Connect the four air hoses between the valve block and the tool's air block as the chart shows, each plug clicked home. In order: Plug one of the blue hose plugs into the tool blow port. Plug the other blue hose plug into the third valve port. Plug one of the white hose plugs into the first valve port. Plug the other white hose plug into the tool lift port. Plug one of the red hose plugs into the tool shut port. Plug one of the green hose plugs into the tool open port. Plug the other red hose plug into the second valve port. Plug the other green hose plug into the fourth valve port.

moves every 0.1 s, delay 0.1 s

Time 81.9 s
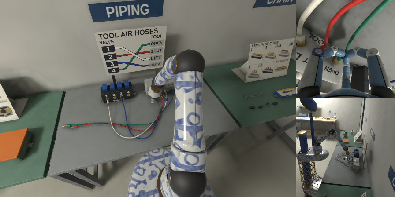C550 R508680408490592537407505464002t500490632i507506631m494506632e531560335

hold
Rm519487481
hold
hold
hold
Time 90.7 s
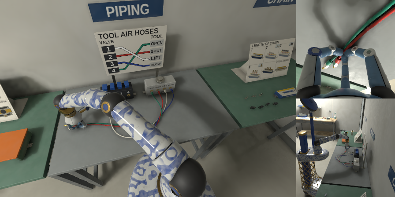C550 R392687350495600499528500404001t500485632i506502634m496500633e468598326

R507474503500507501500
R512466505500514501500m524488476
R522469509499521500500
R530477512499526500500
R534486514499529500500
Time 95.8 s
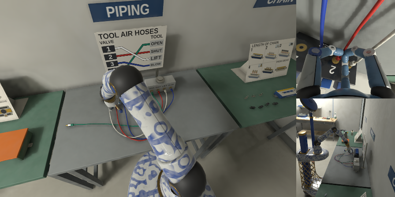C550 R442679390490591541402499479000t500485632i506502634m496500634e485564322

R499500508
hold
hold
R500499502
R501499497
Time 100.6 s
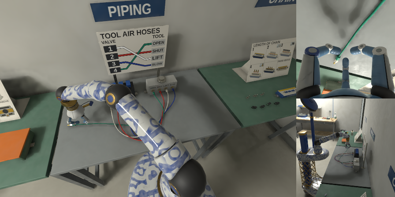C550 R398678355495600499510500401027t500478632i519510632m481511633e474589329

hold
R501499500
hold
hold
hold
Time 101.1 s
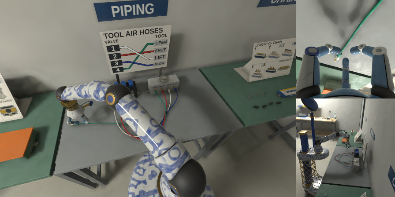C550 R397678355495600499510500401027t500478632i519510632m481511633e474589329

hold
R497503499
R494508498
R491513497
R490516497500499500500
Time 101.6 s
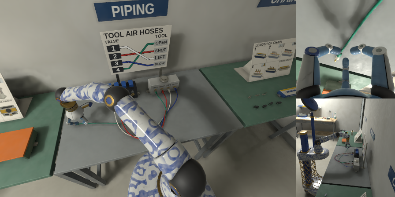C550 R396680354495600499510500401027t500478632i519510632m481511633e473591328

R492516497
R495515498
R498511499
R499507500
R500504500
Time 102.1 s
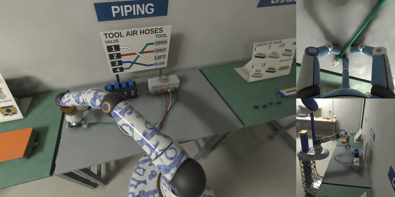C550 R393687353495600499511500401027t500478632i519510632m481511633e469598327

hold
hold
Rt500503500i498499500m503499500
Rt500505500i496498500m504497500
Rm504497500
Rt500504500i496498501m504497500
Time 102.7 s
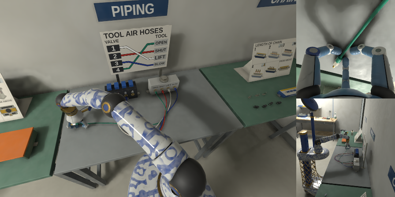C550 R393688353495600499511500401023t500481632i517509632m483510633e469599327

Rt500504500i496498501m505498500
Rt500504500i496498500m505498500
Rt500504500i496498500m505497500
Rt500504500i495497500m505497500
Rt500505500m505497500
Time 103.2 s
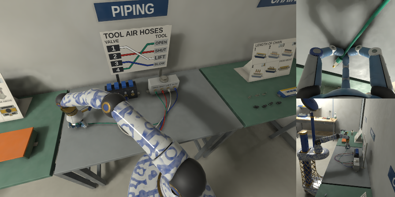C550 R393688353495600499511500401011t500486633i512507633m490507633e469599327

Rt500501499i495497499m505496499
Ri494496499m506496498
Rt500506496i494496495m506495494
Rt500513492i488492489m513492488
Rt500518487i482489481m519488480
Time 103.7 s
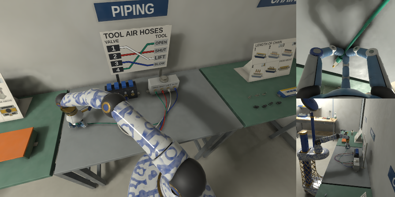C550 R393688353495600499511500401005t500486634i508505633m493505634e469599327

Rt500518486i480488480m520487479
hold
Rt500517487i481488481m518487481
hold
hold
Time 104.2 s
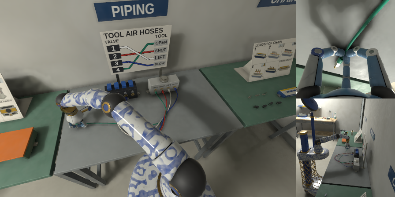C550 R393688353495600499511500401001t500489632i507505632m497505631e469599327

R501493500
R504484501
R508473503500504500500
R514466505500509500500
R530468510500515500500
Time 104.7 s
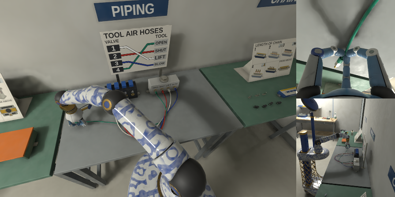C550 R394682354495600499509500400001t500489632i507505632m497505631e471594327

R546476515500520500500
R557486518499524500500
R559494519499527499500
R557498519499529499500
R555500518499529500500
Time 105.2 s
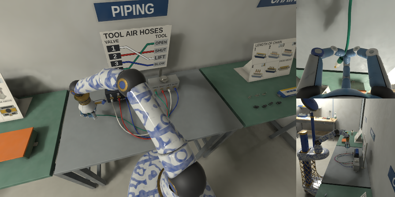C550 R417671361494600502472500404001t500489632i508505632m497505631e489573331

R555500518499529500500
R554499517499529499500
R553499517500528499500
R554500518500528499500
R557500519499528500500
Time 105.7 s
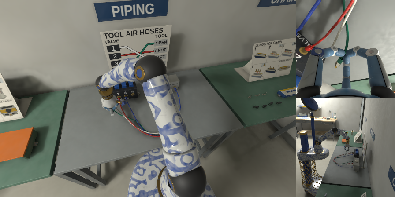C550 R446671371496600504427500432001t500489632i508505632m497505631e504561330

R557501519499526500500
R552503520500522499500
R543506520500518499500
R528511521500512499500
R514515521500508500500
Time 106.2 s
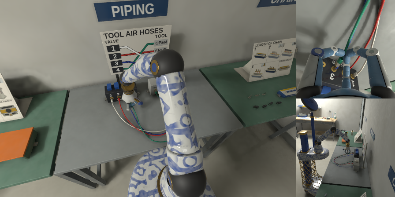C550 R474673381498600505405500470001t500489632i508505632m497505631e515557331

R504514517
R499510511
R498505505
hold
hold
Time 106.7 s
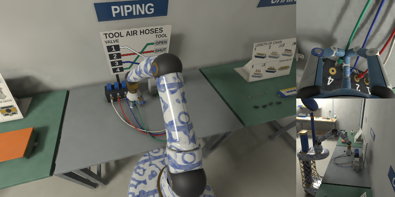C550 R477679389499600505403500477001t500489632i508505632m497505631e515563336

hold
R499499505
R498499511
R498500511
R498500508
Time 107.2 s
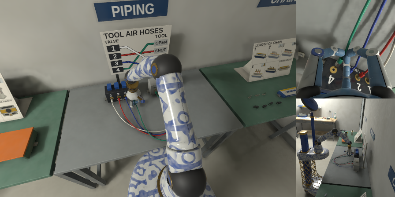C550 R476679391499600505403500477001t500489632i508505632m497505631e515564337

R498499506
R499499504
R499500504
R499500503
hold
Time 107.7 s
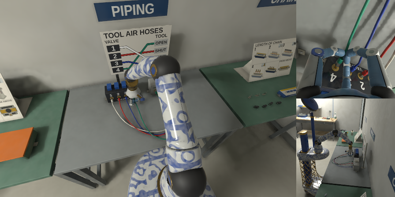C550 R476679394499600505403500477001t500489632i508505632m497505631e514567338

hold
hold
R499500502506501501500
R498501503511502502500
R498501504513502503500
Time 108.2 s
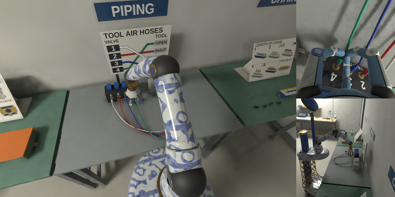C550 R475679395498599511402500478001t500489632i508505632m497505631e514566337

R498501506513501504500t500514491i484490486m513489487
R497501508513501504500t500514490m513489486
R497500510512500503500t500516489i482489484m515488484
R497500510t500517487i480488481m517487481
R497499512503500501500
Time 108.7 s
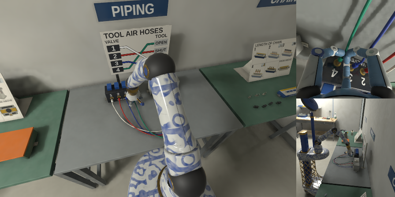C550 R474680398493595531402499479001t500489632i508505632m497505631e509561333

R498500512
R497499512
R498500509
hold
hold
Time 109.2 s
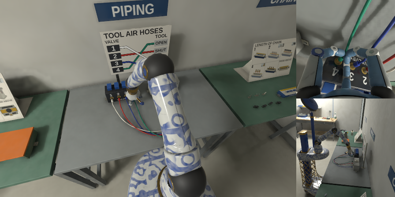C550 R474680401492594532402499480001t500489632i508505632m497505631e508561333

R500500502
R501500497
R501500495
R501500494
hold
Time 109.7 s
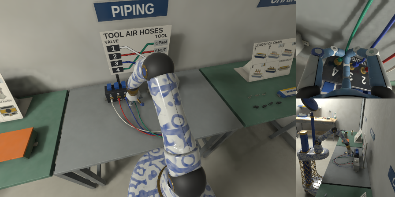C550 R474679398492594533402499480001t500489632i508505632m497505631e508560331

R501501497
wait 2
R501500498t500514489i483490484m513489484
R501500499t500501495i496497493m500497494
Rt500486501i512507500m483507501
R501501498t500481501i518510502m477510502
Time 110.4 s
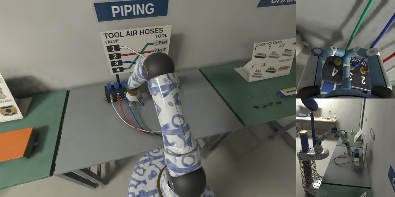C550 R474679398492594533402499480003t500487631i508505630m496506630e508560331

R501500496t500481502i520511503m476511503
R501500494t500491500i511506501m487506501
R502499492t500498499i504502500m496502500
R503496491t500501500
R502490492
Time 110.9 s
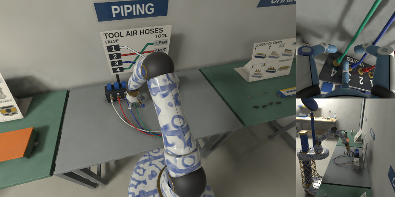C550 R475679395492594533402499480046t500469632i527515632m473516632e508559330

R502483492t500501500
R503474487498500499500
R505466481496500499500
R507463473492499498500
R509464466488498497500
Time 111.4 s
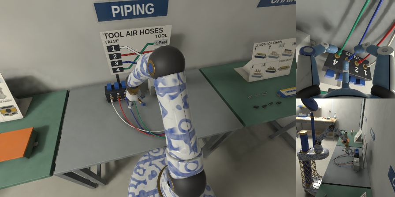C550 R477667388493595530402499480045t500470633i527515632m473515632e512550322

R509467464486498496500
R508470466485498496500
R507476471488499497500
R506481477491499498500
R504486483494499499500
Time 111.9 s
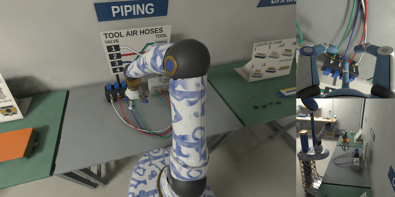C550 R481651370498600509403500477045t500470632i527515632m473515632e521541312

R503490489
R501495494
hold
hold
hold
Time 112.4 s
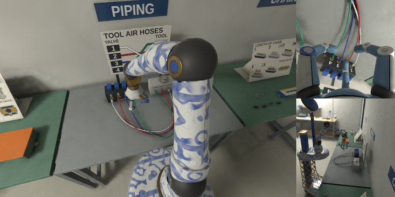C550 R482648366498600505403500476045t500470632i527515632m473515632e522539308

hold
hold
hold
hold
hold
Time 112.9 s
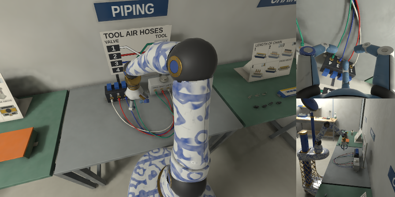C550 R482648366498600505403500476045t500470632i527515632m473515632e522539308

hold
hold
